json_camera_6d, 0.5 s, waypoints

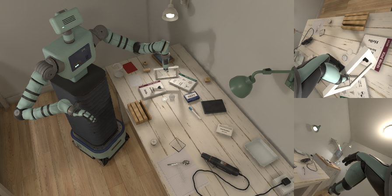R -323 134 1518, 72 66 21, 44 -21 -87, 73, tips 13 -3 104, 18 82 105, 3 82 106. L 140 -215 1887, 16 23 96, -11 -96 25, 1, tips 12 -32 104, 17 -46 105, 4 -46 105. Base. Camera 1462, -6 -67 -74
{"right": {"position": [-0.323, 0.134, 1.518], "rotation": [0.526, -0.725, 0.446, 0.445, -0.212, -0.870], "gripper": 0.073, "thumb": [0.013, -0.003, 0.104], "index": [0.018, 0.082, 0.105], "middle": [0.003, 0.082, 0.106]}, "left": {"position": [0.140, -0.215, 1.887], "rotation": [-0.981, 0.144, 0.130, -0.108, -0.962, 0.250], "gripper": 0.001, "thumb": [0.012, -0.032, 0.104], "index": [0.017, -0.046, 0.105], "middle": [0.004, -0.046, 0.105]}, "base": [0.000, 0.000, 0.000]}

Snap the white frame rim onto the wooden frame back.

{"right": {"position": [-0.323, 0.134, 1.518], "rotation": [0.526, -0.725, 0.445, 0.443, -0.212, -0.871], "gripper": 0.073, "thumb": [0.012, -0.003, 0.105], "index": [0.018, 0.082, 0.105], "middle": [0.003, 0.082, 0.106]}, "left": {"position": [0.131, -0.307, 1.998], "rotation": [-0.853, -0.251, 0.457, 0.224, -0.968, -0.113], "gripper": 0.000, "thumb": [0.014, -0.049, 0.097], "index": [0.017, -0.036, 0.101], "middle": [0.004, -0.040, 0.103]}, "base": [0.000, 0.000, -0.001]}
